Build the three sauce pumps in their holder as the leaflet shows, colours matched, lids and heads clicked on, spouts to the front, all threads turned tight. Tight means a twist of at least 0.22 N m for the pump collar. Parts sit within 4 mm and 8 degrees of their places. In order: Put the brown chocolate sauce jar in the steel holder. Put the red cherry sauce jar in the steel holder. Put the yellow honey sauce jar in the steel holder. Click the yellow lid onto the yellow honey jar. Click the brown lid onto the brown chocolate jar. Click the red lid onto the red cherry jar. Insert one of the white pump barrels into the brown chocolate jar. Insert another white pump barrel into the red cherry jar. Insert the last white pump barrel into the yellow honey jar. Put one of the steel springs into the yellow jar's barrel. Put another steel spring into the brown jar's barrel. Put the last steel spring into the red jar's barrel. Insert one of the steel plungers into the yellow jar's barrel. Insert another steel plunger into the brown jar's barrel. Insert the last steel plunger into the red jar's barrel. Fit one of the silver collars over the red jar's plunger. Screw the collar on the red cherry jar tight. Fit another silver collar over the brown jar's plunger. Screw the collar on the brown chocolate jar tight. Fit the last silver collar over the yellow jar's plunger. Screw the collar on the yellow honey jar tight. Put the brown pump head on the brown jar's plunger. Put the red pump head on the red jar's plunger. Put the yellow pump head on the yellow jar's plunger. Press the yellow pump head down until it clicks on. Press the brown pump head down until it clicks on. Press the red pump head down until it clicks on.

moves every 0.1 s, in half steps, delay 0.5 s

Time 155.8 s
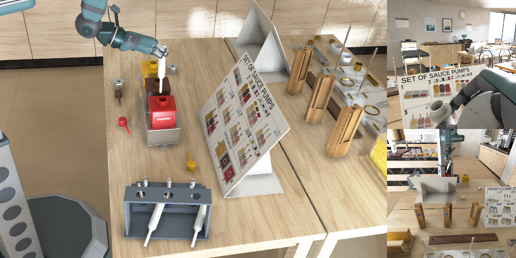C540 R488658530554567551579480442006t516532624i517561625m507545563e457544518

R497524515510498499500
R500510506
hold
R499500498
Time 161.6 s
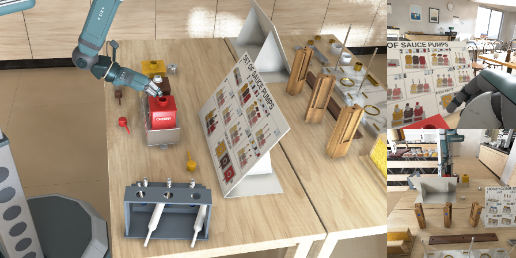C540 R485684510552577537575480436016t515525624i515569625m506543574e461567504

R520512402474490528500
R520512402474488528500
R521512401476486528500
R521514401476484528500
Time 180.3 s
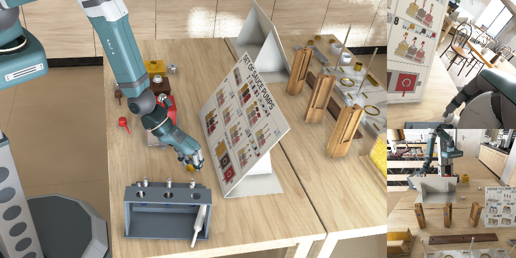C540 R517703452519598503582486445016t515524624i515569626m506543574e443579481

R516546484492490506500
R506532495
hold
R500500500500500500500
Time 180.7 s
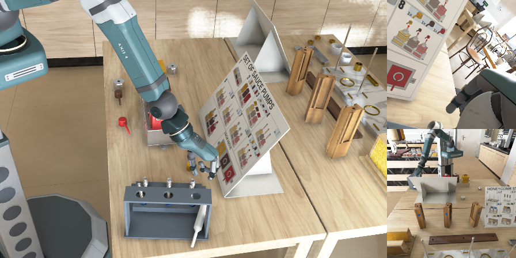C540 R525704443502600493592495462016t515524624i515569626m506543574e445585479

hold
hold
R499520498
R498538494
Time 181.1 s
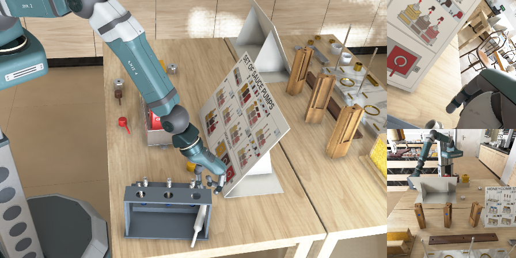C540 R529712439496599488596500471016t515524624i515569626m506543574e449595477

R496546493500502500500
R498538494
R499524498
hold
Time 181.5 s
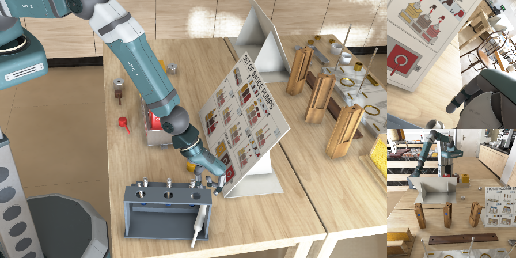C540 R529712439496599488596500471016t515524624i515569626m506543574e449595477

hold
Rt500506500i500494500
Rt500511500
Ri500494500
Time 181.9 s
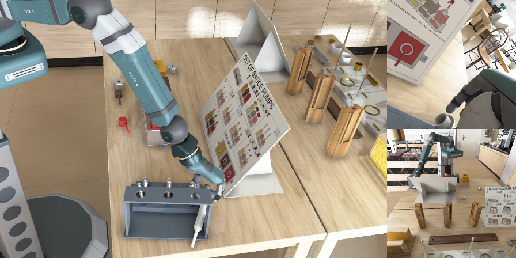C540 R529720437496599488595500470016t515524624i515569626m506543574e450601475

Rt500504500i501494500
Rt500505498i501490497m500500499
Rt501513495i503482494m500500497
Rt502521492i503478491
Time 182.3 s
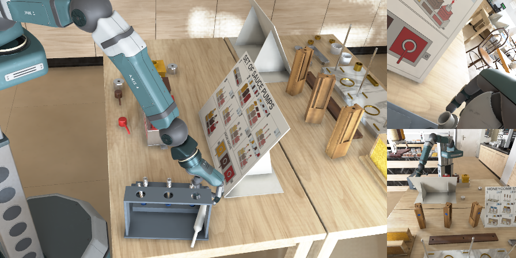C540 R528722437496599488595500470015t515525624i515568626m506543574e450602475

Rt502522492i503481492m500500497
Rt503523492i504479492m500500497
Rt502523492m500500497
Rm500500497
